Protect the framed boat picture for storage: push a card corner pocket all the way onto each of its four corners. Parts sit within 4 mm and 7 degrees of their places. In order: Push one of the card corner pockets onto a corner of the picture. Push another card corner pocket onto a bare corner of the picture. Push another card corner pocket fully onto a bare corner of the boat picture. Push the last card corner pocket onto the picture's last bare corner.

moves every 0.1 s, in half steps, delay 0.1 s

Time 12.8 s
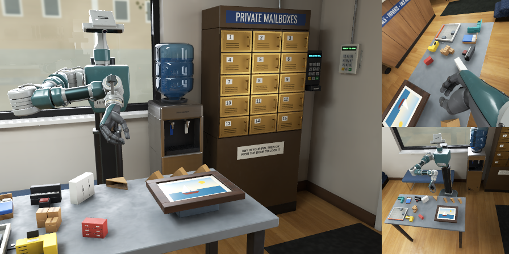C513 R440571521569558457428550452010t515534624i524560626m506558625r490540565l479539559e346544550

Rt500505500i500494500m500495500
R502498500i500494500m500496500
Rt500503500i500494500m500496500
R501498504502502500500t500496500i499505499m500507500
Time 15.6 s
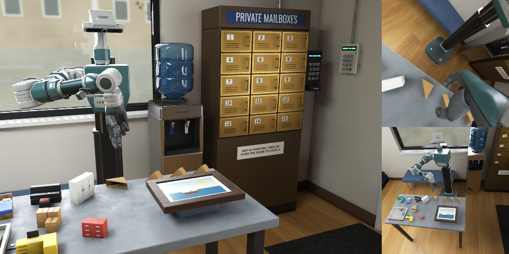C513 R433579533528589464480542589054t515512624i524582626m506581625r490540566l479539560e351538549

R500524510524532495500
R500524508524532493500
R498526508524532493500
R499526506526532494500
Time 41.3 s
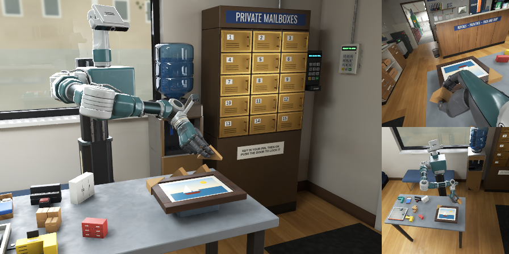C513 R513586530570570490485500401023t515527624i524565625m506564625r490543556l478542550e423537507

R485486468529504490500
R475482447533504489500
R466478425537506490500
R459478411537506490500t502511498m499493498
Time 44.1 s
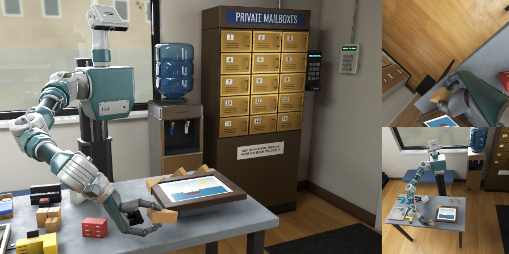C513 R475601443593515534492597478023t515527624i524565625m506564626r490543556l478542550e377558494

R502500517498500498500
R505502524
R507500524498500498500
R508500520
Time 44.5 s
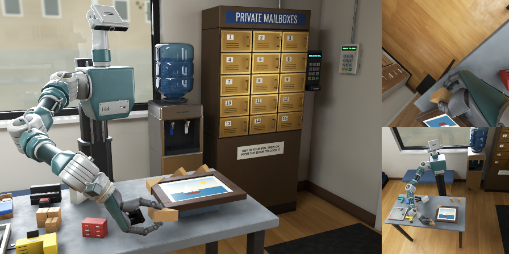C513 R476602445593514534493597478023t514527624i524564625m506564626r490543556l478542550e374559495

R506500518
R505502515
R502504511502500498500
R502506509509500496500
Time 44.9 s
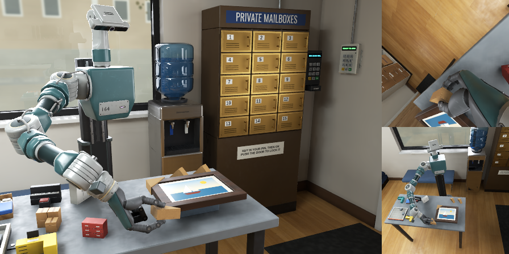C513 R477602448593514534493597478023t514527624i524564625m506564626r490543556l478542550e373560495

R504508509518498492500
R506506512521498490500t501511498
R505506513518498494500
R505502515513498495500
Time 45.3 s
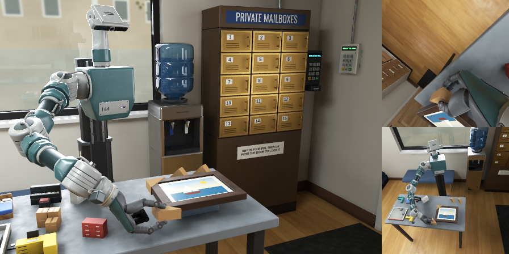C513 R478603449593505536499599489023t514527624i524564625m506564626r490543556l478542550e376562496

R507500516509496496500
R505500515507496497500
R505500513
R505500515502498498500
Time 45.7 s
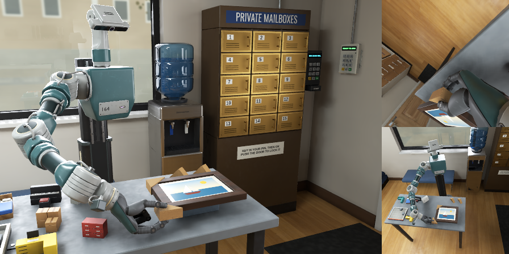C513 R478604451593501538501600496023t515527625i524564625m506564626r490543556l478542550e377563496

R507500516
R505500515
R505500513
R505500513
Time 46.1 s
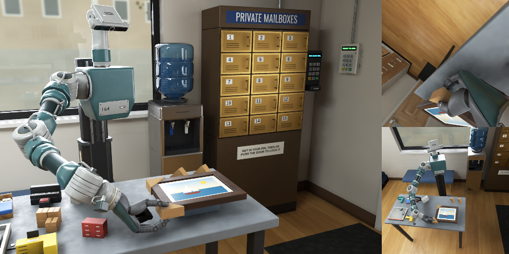C513 R479604454592500538502600497023t515526625i524564625m506564626r490543556l478542550e377564497

R507498516
R505498515
R505500515
R505500515
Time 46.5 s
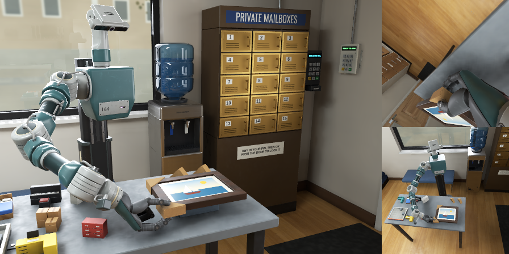C513 R480604456592500538502600496023t515526625i524564625m506564626r490543556l478542550e376565497

R507498516
R507498516
R505500515
R503500513
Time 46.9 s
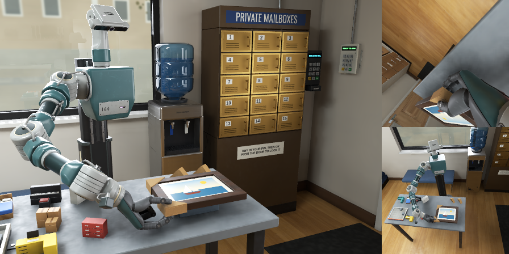C513 R481604458592500538502600496023t515526625i524564625m506564626r490543556l478542550e375565497

R504498511
hold
hold
hold
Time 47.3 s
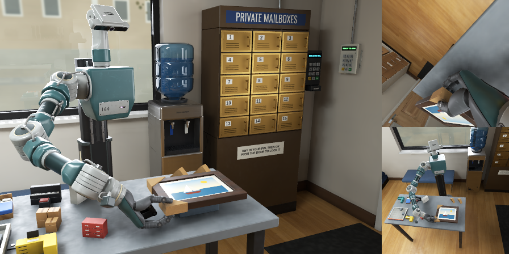C513 R482604459592500538502600496023t515526625i524564625m506564626r490543556l478542550e375565497

hold
Rt500509498i500497499m500496499
Rt500503500i500499500m500499500
Rt500499500i500501500m500501500
Rt500499500i500501500
R498496502t500498500i500502500m500502500
R496496501t500498500i500503500m500502500
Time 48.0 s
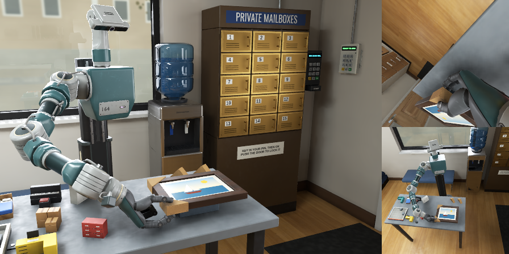C513 R482604459592500539502600496026t515525625i524566625m506565626r490543556l478542550e375565497

R486494497499500506500t500495500i500506500m500507500r500499501l500499501
R477492495495500511500t500491499i500510500m500511499r500499502l501497503
R460488487491500521500t500489499i500512500m500514499r500498506l500499504
R450486485490502526500r500499504l500499503
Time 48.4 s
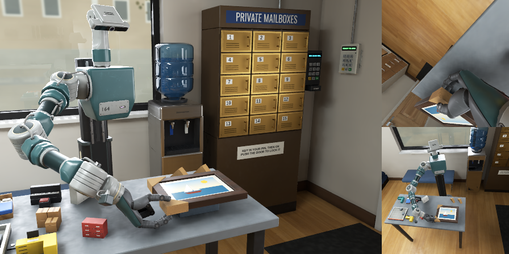C513 R478603457592505538497600495042t515518625i524575625m506574626r490542557l478539552e372562496

R459480489499510522500t500496500m500505500l500500506
R475478501513518515500r500498503e479472491
R486476509522524511500r500498503
R487472513526526510500r500499503
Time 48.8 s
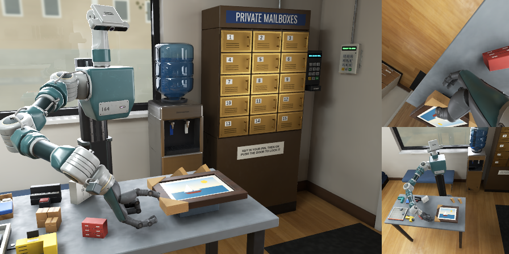C513 R471600455593517531482598499054t515512624i524581625m506582625r490540562l478539559e366555494

R485474521528528511500l501500501
R484476527526528510500r500501501
R485478531526528510500r500501501
R486478536527528508500r500501501
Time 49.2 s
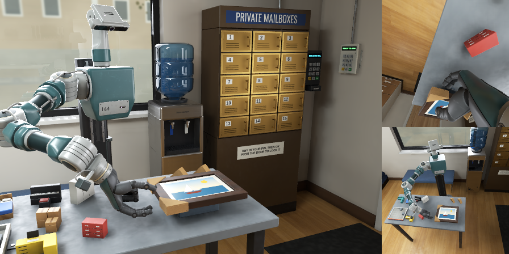C513 R468596458597520516477595521054t515512624i524581625m506582625r490540565l479539560e359552494

R487480538529530509500
R486482542528528511500r500500501
R485482546526528510500
R485482550526528510500
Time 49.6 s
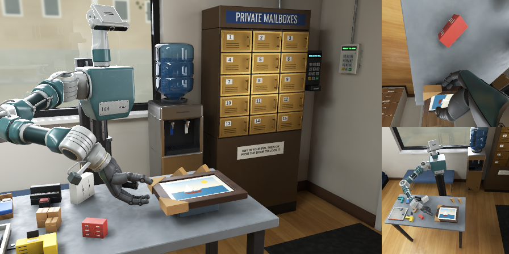C513 R465592465597525500477587543054t515512624i524581625m506582625r490540566l479539560e352549495

R486484552526528510500
R488486553528528511500
R488488553528530511500
R489488555528530511500
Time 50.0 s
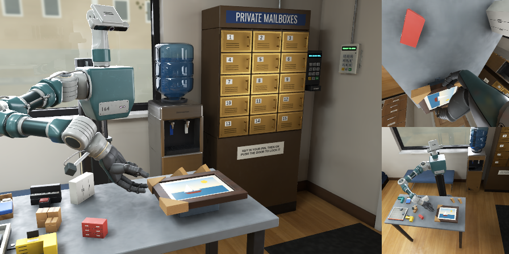C513 R462589474593533486483576563054t515512624i524581625m506582625r490540566l479539560e347546496

R489490557526528510500
R489492557527528508500
R489492557527528508500
R489492557528528511500
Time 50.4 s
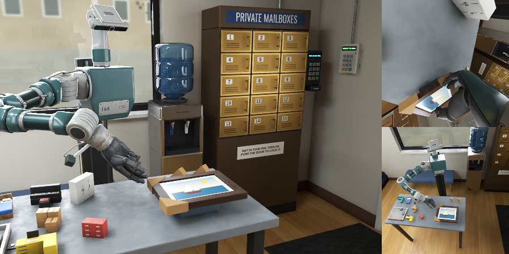C513 R460588485587543474493562579054t515512624i524581625m506582625r490540566l479539560e343544497

R491494555528528511500
R492494554528528511500e489486502
R492496554526530510500
R492496552526530510500
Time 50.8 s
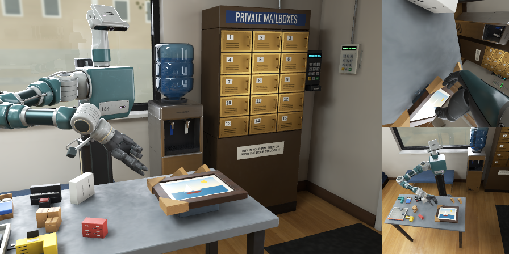C513 R458587495577554467506545589054t515512624i524581625m506582625r490540566l479539560e341542497

R493498550528528511500
R494498544528528511500
R497498542528528511500
R497498538526530510500
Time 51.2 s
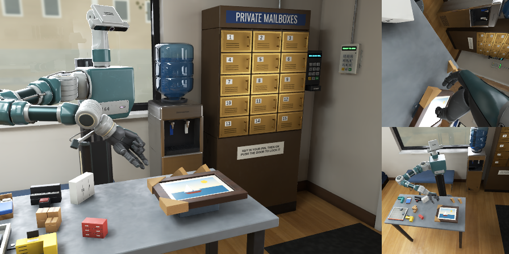C513 R456587504566566464522529593054t515512624i524581625m506582625r490540566l479539560e341541497

R498500534526530510500
R497502530526528510500
R498502526528528511500
R499502522527528508500
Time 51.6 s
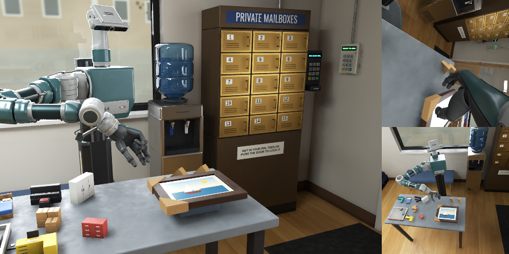C513 R455588510553577466539514591054t515512624i524581625m506582625r490540566l479539560e342540497

R501502515525526508500
R502502511521522507500
R501502506515516506500
R501502504509510504500
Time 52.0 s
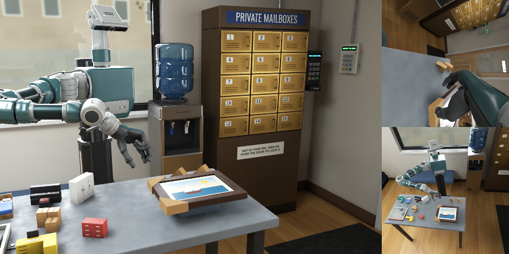C513 R454589513543585471554501584054t515512624i524581625m506582625r490540566l479539560e342540496

R502500502503506503500
hold
R501498504500500500500
R499500504
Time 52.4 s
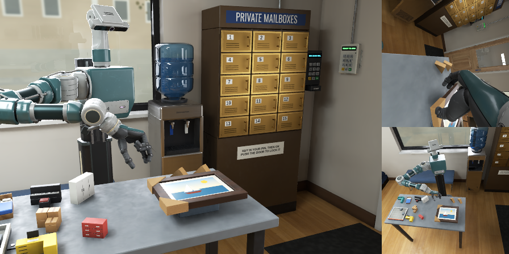C513 R454589513541587471557500582054t515512624i524581625m506582625r490540566l479539560e343540496

hold
hold
B499503500
B499512500
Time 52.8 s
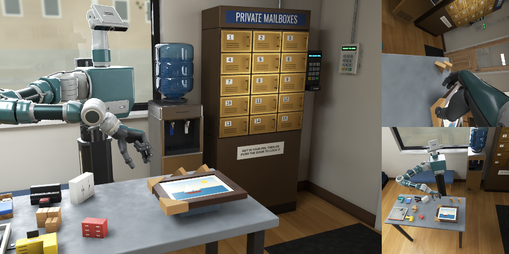C513 R454589513541587472557500582054t515512624i524581625m506582625r490540566l479539560e343541497

B498525500
B497538499
B496550499
B495559499
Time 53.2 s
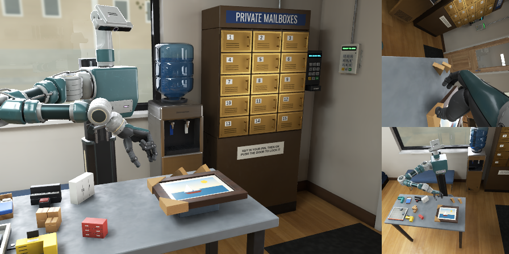C513 R462589520541587472557499582054t515512624i524581625m506582625r490540566l479539560e353541505

B495565500
B494568500
B494568499
B495565499
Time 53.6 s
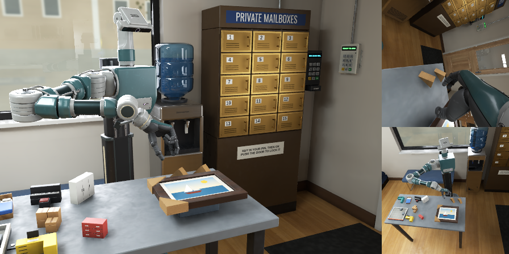C513 R482589538541587472557500582054t515512624i524581625m506582625r490540566l479539560e373541524

B495560499
B496552499
B496543499
B498530500
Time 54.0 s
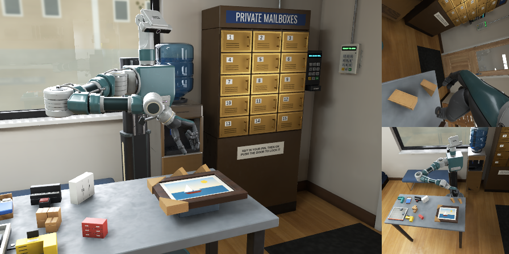C513 R499589553541587472558500582054t515512624i524581625m506582625r490540566l479539560e388541539

B499517500
hold
hold
hold
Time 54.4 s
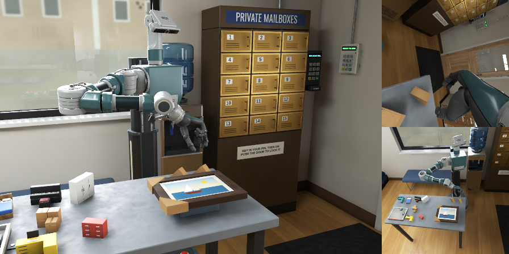C513 R504589557541587472558500582054t515512624i524581625m506582625r490540566l479539560e392541541

hold
hold
hold
hold
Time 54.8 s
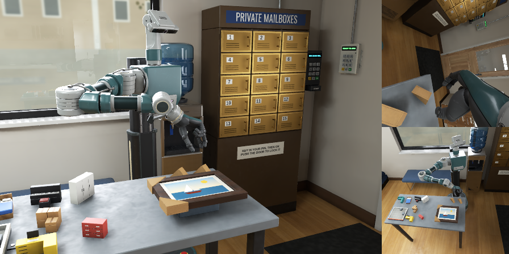C513 R504589557541587472558500582054t515512624i524581625m506582625r490540566l479539560e392541541

hold
R503524503t500502500i500498500m500498500
R509552504t500505500i500495500m500495500
R518580500t500505500m500495500
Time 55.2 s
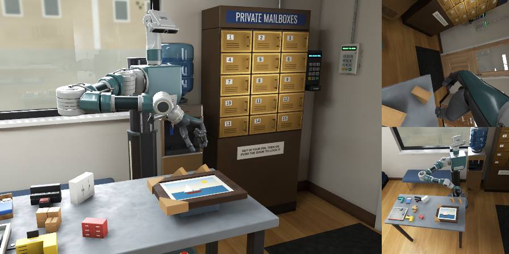C513 R504592557541587472558500582053t515513624i524580625m506581625r490540566l479539560e393543541

R522590493t500505500i500495500m500495500
R520580492t500504500i500495500m500495500
R513558495498500500500t500504500i500495500m500495500
R509534498t500504500i500495500m500495500
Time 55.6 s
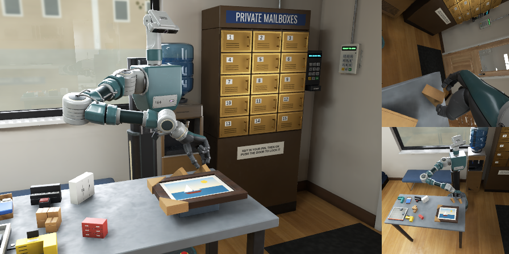C513 R508608555541587472557500582040t515519624i524573625m506574625r490540566l479539560e398550541

R504520499t500504500i500495500m500495500
R504508501t500504500i500495500m500495500
Rt500504500i500495500m500495500
Rt500504500i500495500m500495500
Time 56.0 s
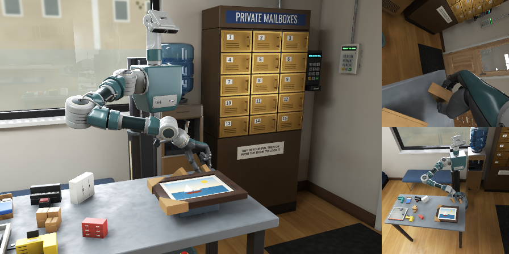C513 R509612555541587471557500582029t515523624i524567625m506568625r490540566l479539560e399551541

Rt500505500i500495500m500495500
R500492502t499500500i500499500m500495500
R500480502t500504499i499498499m500499499
R499456504t500509498i499496499m500498498r500501498l500500498e495476497
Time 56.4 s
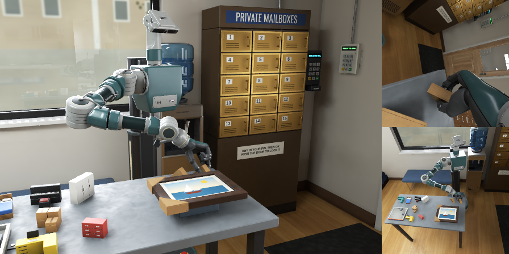C513 R509611555541587471557500582025t515524625i524564626m506563626r490540566l479539560e398550541

R501438504t501514497i499495499m500496498r500500497
R501438504i499494498m500495498l501500497
R501454504i499493498m500494498r500500497
R499474504r500500497l501501497
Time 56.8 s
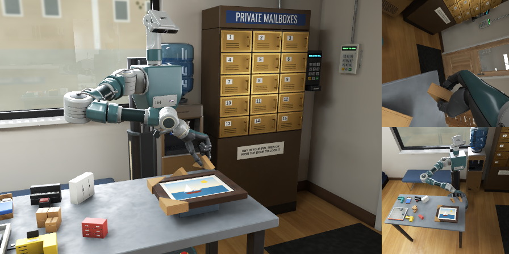C513 R509601555541587471558500582023t515526624i524564625m507564625r490540563l479539557e398545540

Rt501512497r500500497
Rr500500497l500500498
R502500502r500500497l500500498
hold
